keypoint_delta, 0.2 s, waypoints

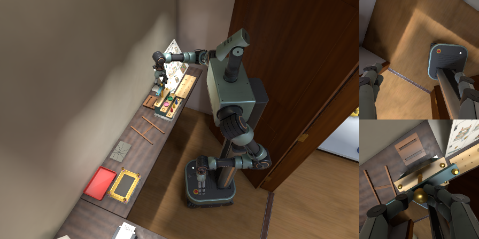R -122 1234 1211, 1 100 -3, 76 1 65, 16, tips 0 -16 145, 12 16 146, -12 17 146. L 143 1440 547, 1 100 -9, -10 9 99, 126, tips 0 75 145, 12 -74 147, -12 -74 147. Base. Camera 1513, 1 81 59, 100 -1 0

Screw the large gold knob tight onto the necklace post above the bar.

R501501500509500511488500490t500514494i500490497m500487495 L500500500 B500500500
